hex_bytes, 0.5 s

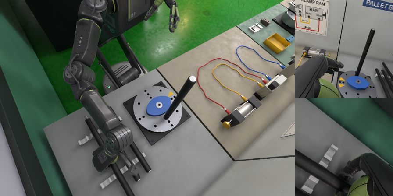R -81 688 30, 16 98 8, -80 17 -57, 19, tips 15 30 124, 23 64 126, 7 64 126, -10 40 61, -21 41 54. L 89 406 536, -35 65 -67, -83 12 54, 96, tips 15 12 123, 21 -106 124, 4 -106 125, -13 -107 122, -28 -104 102. Base. Camera 721, 9 90 43, 99 -10 0

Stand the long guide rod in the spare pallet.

8077AA60D7F58D27D8F5D80080080080080080080080080080280D7DA7FC8007EF7FD806800800800800000800800800800800800800800800800800800800800800800800800
